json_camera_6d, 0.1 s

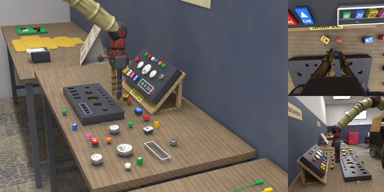R -117 -19 1674, -2 92 38, 40 36 -85, 17. Camera 1545, 2 -92 -38
{"arm": {"position": [-0.117, -0.019, 1.674], "rotation": [0.917, -0.138, 0.375, 0.399, 0.356, -0.845], "gripper": 0.017}}

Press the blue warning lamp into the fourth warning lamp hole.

{"arm": {"position": [-0.145, -0.034, 1.663], "rotation": [0.917, -0.134, 0.377, 0.399, 0.355, -0.845], "gripper": 0.000}}
